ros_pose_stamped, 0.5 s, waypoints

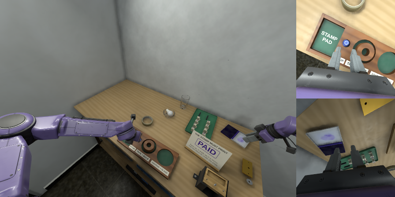R 541 -537 106, 29 24 -93, -64 77 0, 30. L 483 118 92, 40 -9 -91, -23 -97 0, 28. Base. Head 6 38. Camera 136 9 673, 78 8 -62, 10 -99 0
right_pose: {position: {x: 0.5407, y: -0.5369, z: 0.1059}, orientation: {x: -0.335, y: 0.922, z: 0.067, w: 0.179}}
right_gripper: {position: 0.0299}
left_pose: {position: {x: 0.4835, y: 0.1182, z: 0.0916}, orientation: {x: 0.971, y: -0.115, z: 0.207, w: 0.023}}
left_gripper: {position: 0.0280}
base: {forward: 0.0000, left: 0.0000, turn_left: 0.000}
head: {pan: 0.104, tilt: 0.666}

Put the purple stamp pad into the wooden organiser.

right_pose: {position: {x: 0.5497, y: -0.5472, z: 0.0579}, orientation: {x: -0.335, y: 0.923, z: 0.067, w: 0.178}}
left_pose: {position: {x: 0.4835, y: 0.1185, z: 0.0915}, orientation: {x: 0.971, y: -0.115, z: 0.207, w: 0.023}}
